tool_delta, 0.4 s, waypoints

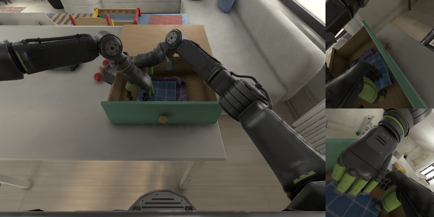R -100 456 476, -24 97 -1, -97 -24 -2, 34, tips 15 22 124, 21 71 126, 4 71 125, -13 72 122, -28 74 109. L -96 454 376, -24 97 -1, -97 -24 -2, 34, tips 15 -22 125, 21 -71 125, 4 -72 125, -13 -72 122, -28 -74 109. Base. Head 0 54. Camera 1376, 0 81 59, 100 0 0

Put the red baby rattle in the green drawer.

R500515466512500500500t500500500i500501500m500500500r500501500l500500500 L500515466511500500501t500500500i500500500m500499500r500500500l500500500
